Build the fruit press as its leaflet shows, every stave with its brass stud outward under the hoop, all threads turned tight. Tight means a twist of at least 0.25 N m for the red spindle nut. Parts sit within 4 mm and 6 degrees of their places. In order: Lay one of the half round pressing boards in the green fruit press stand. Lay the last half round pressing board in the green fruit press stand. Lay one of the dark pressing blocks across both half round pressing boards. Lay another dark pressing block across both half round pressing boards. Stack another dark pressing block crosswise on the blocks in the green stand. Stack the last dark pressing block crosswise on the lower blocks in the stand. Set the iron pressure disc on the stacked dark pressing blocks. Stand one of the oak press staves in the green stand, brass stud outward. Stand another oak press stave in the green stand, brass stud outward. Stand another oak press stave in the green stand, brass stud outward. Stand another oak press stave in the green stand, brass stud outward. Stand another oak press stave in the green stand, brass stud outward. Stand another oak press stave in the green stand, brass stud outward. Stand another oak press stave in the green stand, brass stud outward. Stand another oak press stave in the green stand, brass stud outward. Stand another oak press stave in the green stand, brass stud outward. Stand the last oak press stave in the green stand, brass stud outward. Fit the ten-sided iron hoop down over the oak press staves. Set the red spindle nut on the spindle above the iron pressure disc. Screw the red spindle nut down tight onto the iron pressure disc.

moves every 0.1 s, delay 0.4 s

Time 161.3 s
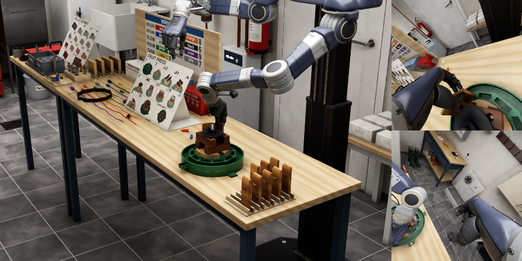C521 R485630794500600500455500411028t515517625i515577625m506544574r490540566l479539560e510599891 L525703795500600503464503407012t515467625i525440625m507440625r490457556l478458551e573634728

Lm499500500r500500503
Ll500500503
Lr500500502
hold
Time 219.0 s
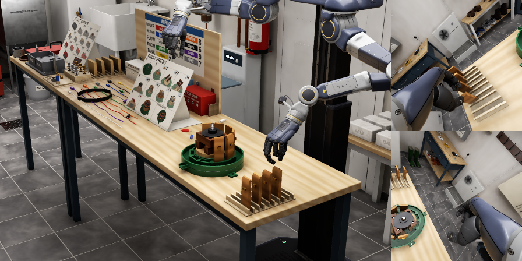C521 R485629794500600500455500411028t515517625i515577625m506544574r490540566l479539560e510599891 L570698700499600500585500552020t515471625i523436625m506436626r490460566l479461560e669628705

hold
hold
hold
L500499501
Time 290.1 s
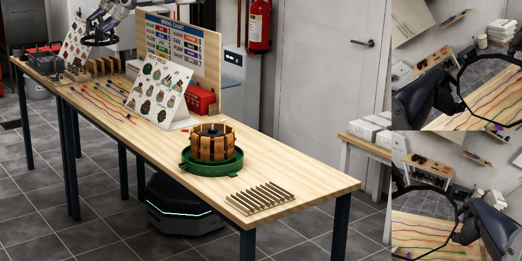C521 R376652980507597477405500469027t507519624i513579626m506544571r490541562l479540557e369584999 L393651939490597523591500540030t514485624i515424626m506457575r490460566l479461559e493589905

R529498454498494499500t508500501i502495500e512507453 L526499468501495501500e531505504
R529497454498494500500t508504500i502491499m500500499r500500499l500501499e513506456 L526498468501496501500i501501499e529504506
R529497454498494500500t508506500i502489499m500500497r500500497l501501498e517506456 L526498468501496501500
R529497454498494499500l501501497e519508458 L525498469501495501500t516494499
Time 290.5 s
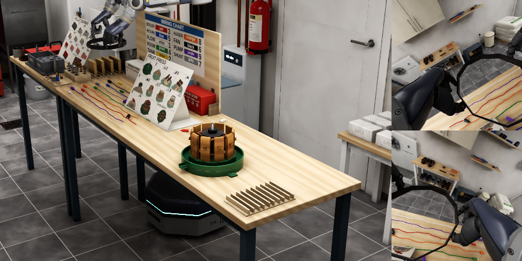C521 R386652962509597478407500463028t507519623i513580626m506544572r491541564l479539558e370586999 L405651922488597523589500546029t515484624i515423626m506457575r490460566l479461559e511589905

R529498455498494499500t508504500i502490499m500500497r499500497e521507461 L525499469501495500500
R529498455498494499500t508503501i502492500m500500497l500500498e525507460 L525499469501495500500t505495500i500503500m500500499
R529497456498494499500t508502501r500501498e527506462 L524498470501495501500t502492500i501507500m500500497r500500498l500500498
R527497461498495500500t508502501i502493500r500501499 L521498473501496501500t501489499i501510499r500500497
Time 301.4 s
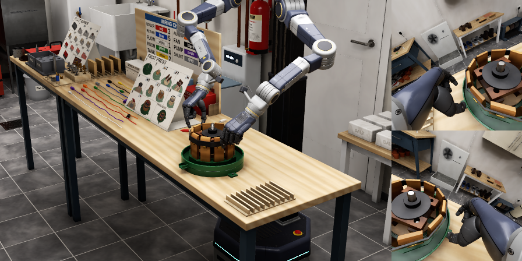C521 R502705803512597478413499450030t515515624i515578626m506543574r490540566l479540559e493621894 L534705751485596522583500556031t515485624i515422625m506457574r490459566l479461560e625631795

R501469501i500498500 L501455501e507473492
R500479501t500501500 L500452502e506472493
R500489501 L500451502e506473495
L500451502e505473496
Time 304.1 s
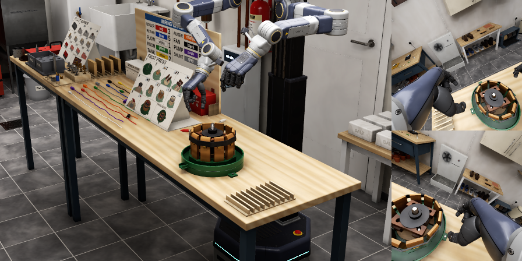C521 R502687803512597478413499450028t515517624i515577626m506543574r490540566l479540559e488611896 L534650751485596522583500556031t515485624i515422625m506457574r490459566l479461560e633599790

B503461499
B504456499
B504450499
B505445499
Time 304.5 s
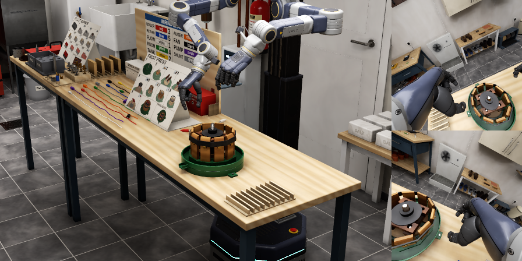C521 R496687810512597478413499450028t515517624i515577626m506543574r490540566l479540559e483611902 L528650758485596522583500556031t515485624i515422625m506457574r490459566l479461560e628599796

B505441499
B505437499
B506434499
B506432499
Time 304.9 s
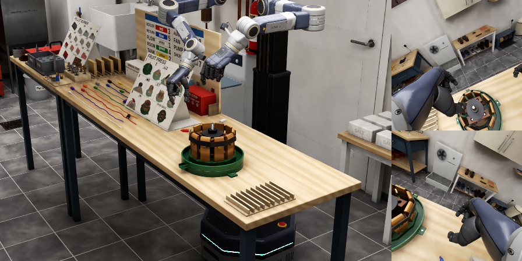C521 R483687827512597478413499450028t515517624i515577626m506543574r490540566l479540559e471611917 L514650775485596522583500555031t515485624i515422625m506457574r490459566l479461560e616599811

B506431498
B506430498
B506431499
B506432499
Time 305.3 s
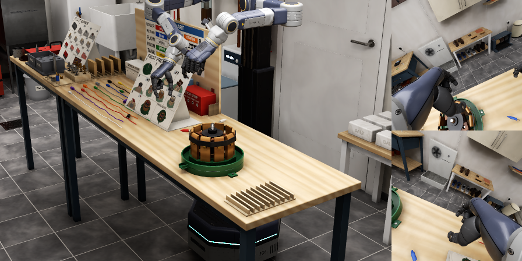C521 R464687850512597477413499451028t515517624i515577626m506543574r490540566l479540559e453611940 L496649798485596522583500555031t515485624i515422625m506457574r490459566l479461560e598599833

B506433498
B505436499
B505440499
B505444499
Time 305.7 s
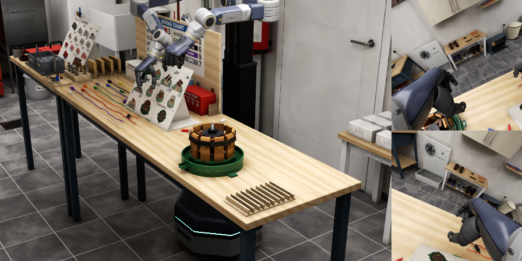C521 R445687874512597477413499451028t515517624i515577626m506543574r490540566l479540559e434611964 L476650822485596522584500555031t515485624i515422625m506457574r490459566l479461560e578599857

B504448499
B504453499
B504459499
B503466499
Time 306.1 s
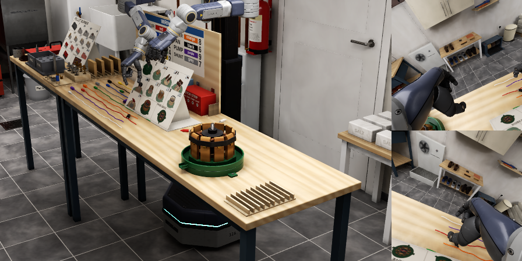C521 R427687897512597477413499451028t515517624i515577626m506543574r490540566l479540559e417611987 L458649845485596522584500554031t515485624i515422625m506457574r490459566l479461560e560600880

L501500500 B502473499
B502480500
B501487500
B500494500
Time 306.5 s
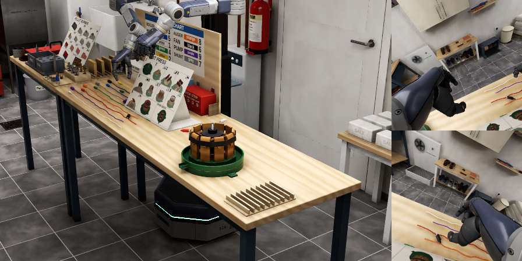C521 R414687913512597477412499452028t515517624i515577626m506543574r490540566l479540559e404611999 L445649861485596522584500554031t515485624i515422625m506457574r490459566l479461560e547600896

hold
hold
hold
hold
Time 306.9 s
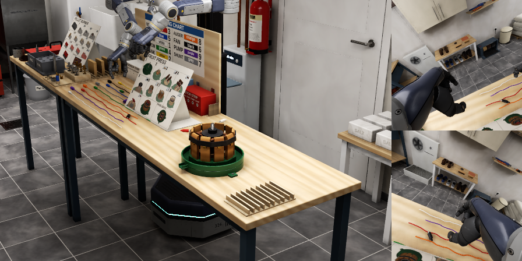C521 R409687920512597477412499452028t515517624i515577626m506543574r490540566l479540559e398611999 L440650867485596522584500554031t515485624i515422625m506457574r490459566l479461560e541600904

hold
hold
hold
hold
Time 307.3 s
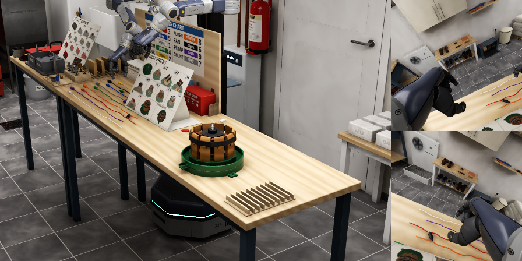C521 R410687919511597477412499452028t515517624i515577626m506543574r490540566l479540559e398611999 L441650866485596522584500554031t515485624i515422625m506457574r490459566l479461560e541600904

R500495504500496500500 L501499501
R499491507500490500500
R497493512500482501500
R497499516501475501500e483494522
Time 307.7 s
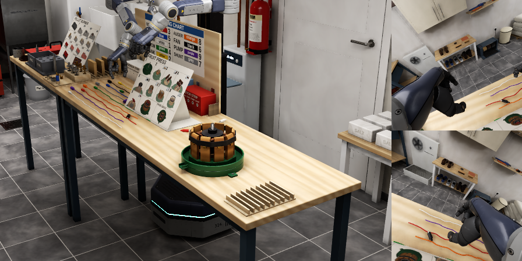C521 R409687919511597477412499452028t515517624i515577626m506543574r490540566l479540559e398611999 L440650867485596522584500554031t515485624i515422625m506457574r490459566l479461560e540599904

R497503518501471501500e484493522
R497505518501470500500e486491521
R497505517501471500500e489491518
R498505516501472501500e493489512
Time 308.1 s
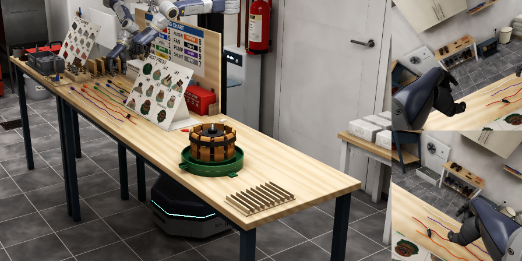C521 R409685923515597481424499435028t515517624i515577626m506543574r490540566l479540559e393609999 L440650867485596522584500554031t515485624i515422625m506457574r490459566l479461560e540599904

R498504515500475501500e495494509
R497503513500478501500e494511515
R498504513500478501500e495530519
R499505515500475501500e499546522
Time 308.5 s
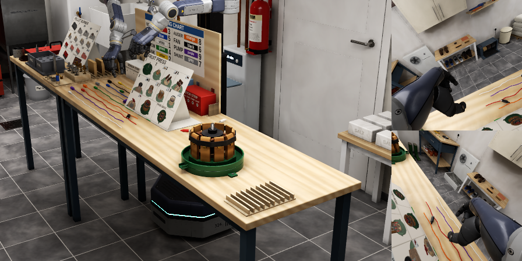C521 R408688930521597491460500408028t515517624i515577626m506543574r490540566l479540559e387605999 L440650867485596522584500554031t515485624i515422625m506457574r490459566l479461560e540600904

R499505517500472501500e504546518
R498506519499469502500e506533509
R498506519499468502500e507520500
R499506519499469502500e507514493
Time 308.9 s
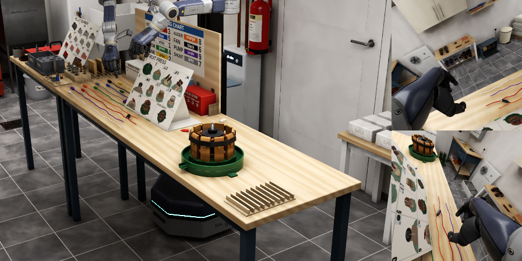C521 R406689936521598498494500400028t515517624i515577626m506543574r490540566l479540559e384609999 L440649867485596522584500554031t515485624i515422625m506457574r490459566l479461560e541600904

R500506519499469502500e507509489
R500507520499468502500e507506486
R501507522499468501500e507503485
R501508524499469501500e506501486
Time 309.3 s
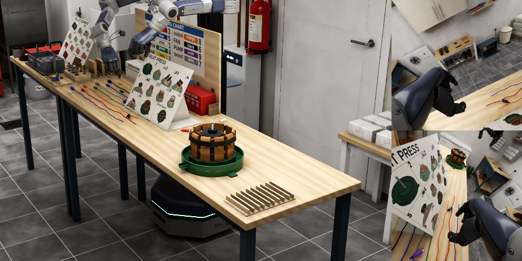C521 R405692944518598507539499408028t515517624i515577626m506543574r490540566l479540559e386623999 L440649867485596522584500554031t515485624i515422625m506457574r490459566l479461560e540599904

R502508525498469502500e506501488
R505509527498469502500e505502491
R507511531498469501500e503502495
R510514536498470501500e500504504
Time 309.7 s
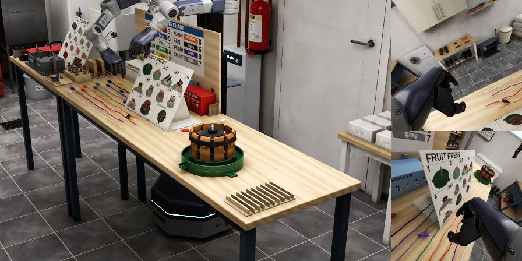C521 R405696953511599512577499436028t515517624i515577626m506543574r490540566l479540559e389626999 L440650867485596522584500554031t515485624i515422625m506457574r490459566l479461560e541600904

R514516542497472501500e497506514
R520518545496478501500e495510526
R525518546496487500500e494512535
R528518545496494500500e496514540
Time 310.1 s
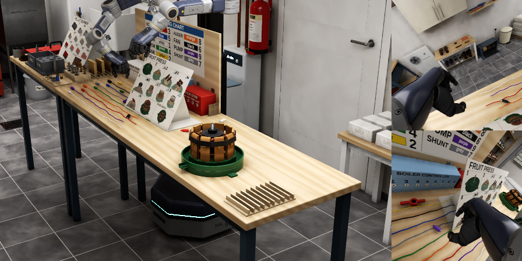C521 R407701965503599512598499479028t515517624i515577626m506543574r490540566l479540559e390627999 L440650867485596522584500554031t515485624i515422625m506457574r490459566l479461560e541600904

R530519544496498500500e500515542
R528522539497500499500e504515536
R524526532497500499500e507515528
R516524522
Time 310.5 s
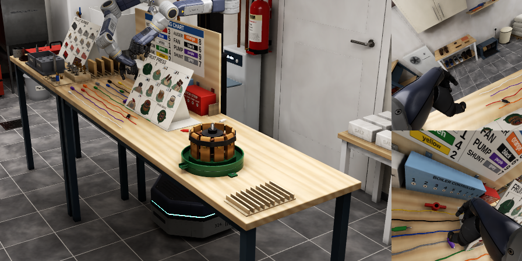C521 R416709984499600506600500507028t515517624i515577626m506543574r490540566l479540559e388631999 L440650867485596522584500554031t515485624i515422625m506457574r490459566l479461560e540600904

R508519512
R502512505
hold
R500500501499500500500
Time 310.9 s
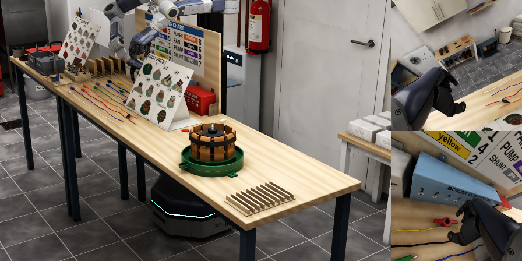C521 R428719999500600501600500508028t515517624i515577626m506543574r490540566l479540559e389638999 L440649867485596522584500554031t515485624i515422625m506457574r490459566l479461560e540600904

hold
hold
R503502500500501500500
R506505497
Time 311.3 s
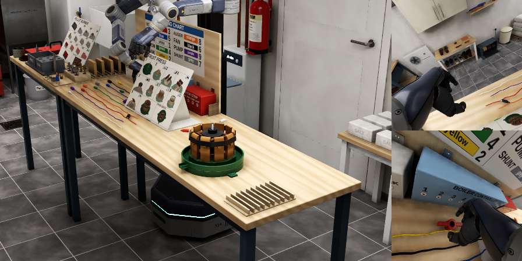C521 R429724999500600501600500508028t515517624i515577626m506543574r490540566l479540559e391641999 L440650867485596522584500554031t515485624i515422625m506457574r490459566l479461560e540600904

R505511497
R503517500
R501516501
R500512502
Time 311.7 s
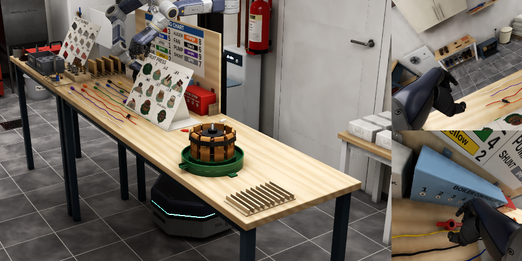C521 R430724999500600500600500507028t515517624i515577626m506543574r490540566l479540559e391641999 L440650867485596522584500554031t515485624i515422625m506457574r490459566l479461560e540600904

R500507502
Re499499497
R501500501
Rt500501500i500498500
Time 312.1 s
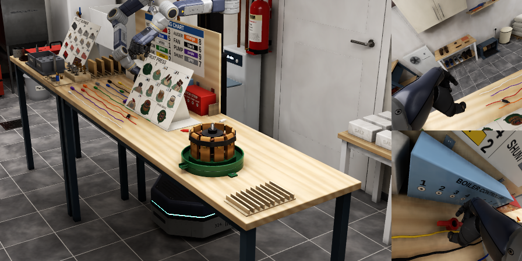C521 R431731999500600500600500507028t515517624i515577626m506543574r490540566l479540559e394645999 L440650867485596522584500554031t515485624i515422625m506457574r490459566l479461560e540600904

Rt500510500i500489500
Rt500512500i500487500
Rt500511500i500493500
Rt500499500i500497500
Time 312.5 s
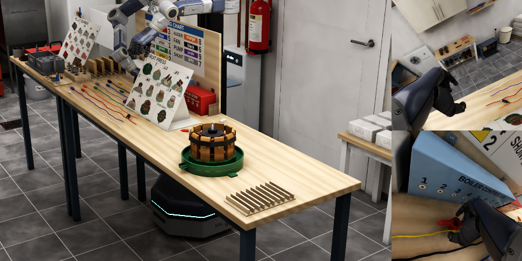C521 R431732999500600500600500507028t515517624i515577626m506543574r490540566l479540559e394645999 L440650867485596522584500554031t515485624i515422625m506457574r490459566l479461560e540600904

Rt501506498i502490497m500501499r500500499l500500499
Rt502514496i503483495m500500497r500500497l500500497
R500500501t502520494i503480493m500500497
Rm500500497r500500497l501501498
Rt502520494i503480493m500500497r500500497l501501498
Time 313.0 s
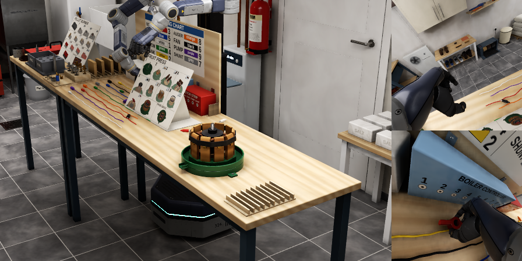C521 R431732999500600500600500507015t515525625i515567626m506543574r490540566l479540559e394645999 L440650867485596522584500554031t515485624i515422625m506457574r490459566l479461560e540600904

Rm500500497l501501498
Rm500500497r500500497l500500498
hold
Rm500500497r500501497l500500498
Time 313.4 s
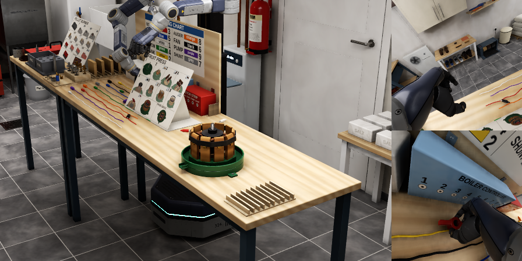C521 R431732999500600500600500507013t515526624i515565625m506543571r490540563l479540556e394645999 L440650867485596522584500554031t515485624i515422625m506457574r490459566l479461560e540600904

hold
Rm500500497l500501498
Rm500501498r499501499
hold
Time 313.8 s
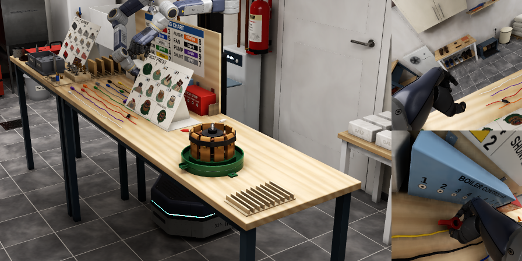C521 R431732999500600500600500507013t515526624i515565625m507544567r490540559l479540554e394645999 L440650867485596522584500554031t515485624i515422625m506457574r490459566l479461560e540600904

hold
R501500500m500501499r500501499
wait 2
R499491500500501500500
R497482498500504500500
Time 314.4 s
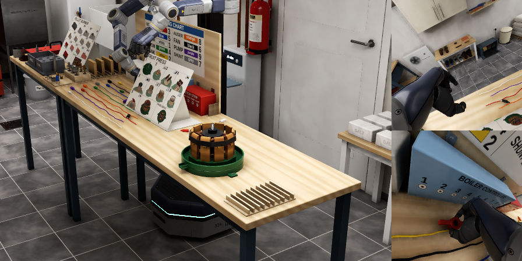C521 R431732999500600500600500507014t515526624i515565625m507545563r490542557l478542552e394645999 L440650867485596522584500554031t515485624i515422625m506457574r490459566l479461560e540600904

R491475489500511500500
R484470479500518500500e492488504
R478469472500524500500e492488503
R475470468499527501500e494490502
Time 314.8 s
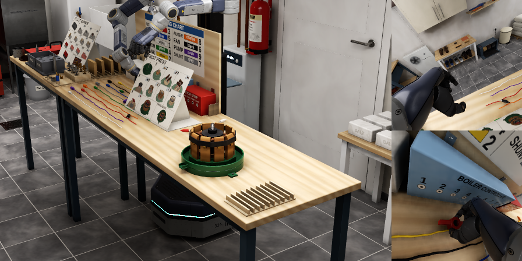C521 R431731999500600500600500507014t515526624i515565625m507545563r490542556l478542551e394645999 L440650867485596522584500554031t515485624i515422625m506457574r490459566l479461560e540600904

R476470467499528501500e494490500
R478470466500529500500e493489497
R482470465500529500500e493488494
R486469464499529501500e493486491
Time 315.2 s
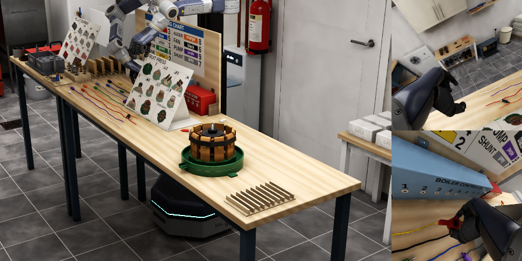C521 R424719990500600501598500481014t515526624i515565625m507545563r490542556l478542551e390640999 L440650867485596522584500554031t515485624i515422625m506457574r490459566l479461560e540600904

R491469463499529501500e492484487
R496469462500529501500e492481481
R501469461500530501500e493478473
R506469460500530500500e495476469
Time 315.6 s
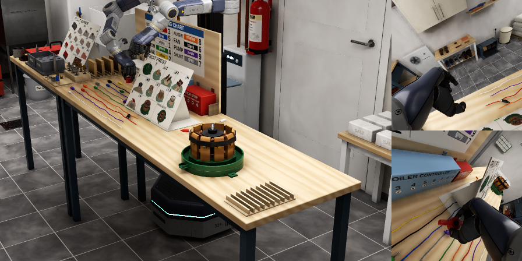C521 R414706974500600501581501441014t515526624i515565625m507545563r490542556l478542551e387635999 L440650867485596522584500554031t515485624i515422625m506457574r490459566l479461560e540600904

R510470460500529500500e498475464
R512470460499528501500
R512472463499527501500
R511475468500524500500
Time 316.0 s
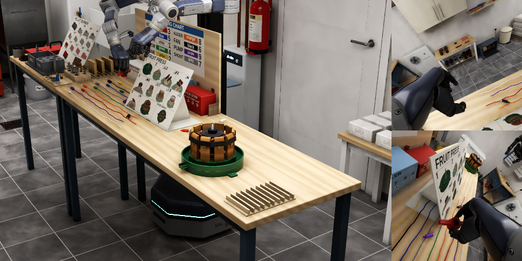C521 R411693957498600502547502412014t515526624i515565625m507545563r490542556l478542551e384626999 L440650867485596522584500554031t515485624i515422625m506457574r490459566l479461560e540600904

R508482477500518500500
R504488487499511500500
R502493495499505500500
hold
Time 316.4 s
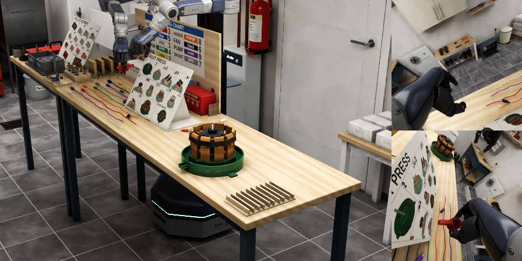C521 R416680939499600502506502400014t515526624i515565625m507545563r490542556l478542551e385617999 L440650867485596522584500554031t515485624i515422625m506457574r490459566l479461560e540600904

hold
hold
hold
hold
